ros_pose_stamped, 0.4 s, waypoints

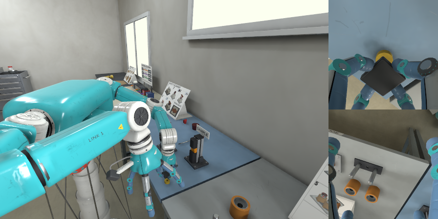R 420 -326 1088, 24 -3 -97, 0 100 -3, 126, tips 0 -73 123, 72 0 123, 0 72 123, -72 0 123. L 437 -27 856, -2 0 -100, 87 49 -2, 34, tips 0 23 122, 24 0 122, 0 -24 122, -23 0 122. Base. Camera 470 -660 1450, -7 93 -37, 100 7 0
right_pose: {position: {x: 0.4203, y: -0.3257, z: 1.0883}, orientation: {x: 0.000, y: 0.992, z: -0.016, w: 0.122}}
right_gripper: {position: 0.1261}
right_thumb: {thumb_x: 0.0000, thumb_y: -0.0726, thumb_z: 0.1232}
right_index: {index_x: 0.0724, index_y: 0.0000, index_z: 0.1233}
right_middle: {middle_x: 0.0000, middle_y: 0.0724, middle_z: 0.1233}
right_ring: {ring_x: -0.0724, ring_y: 0.0000, ring_z: 0.1233}
left_pose: {position: {x: 0.4366, y: -0.0272, z: 0.8559}, orientation: {x: -0.505, y: -0.863, z: 0.005, w: 0.010}}
left_gripper: {position: 0.0337}
left_thumb: {thumb_x: 0.0000, thumb_y: 0.0235, thumb_z: 0.1220}
left_index: {index_x: 0.0239, index_y: 0.0000, index_z: 0.1223}
left_middle: {middle_x: 0.0000, middle_y: -0.0236, middle_z: 0.1222}
left_ring: {ring_x: -0.0233, ring_y: 0.0000, ring_z: 0.1220}
base: {forward: 0.0000, left: 0.0000, turn_left: 0.000}

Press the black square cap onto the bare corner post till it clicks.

left_pose: {position: {x: 0.4368, y: -0.0074, z: 0.8863}, orientation: {x: -0.505, y: -0.863, z: 0.005, w: 0.010}}
left_gripper: {position: 0.0189}
left_thumb: {thumb_x: 0.0000, thumb_y: 0.0036, thumb_z: 0.1113}
left_index: {index_x: -0.0042, index_y: 0.0000, index_z: 0.1067}
left_middle: {middle_x: 0.0000, middle_y: 0.0044, middle_z: 0.1062}
left_ring: {ring_x: 0.0047, ring_y: 0.0000, ring_z: 0.1061}
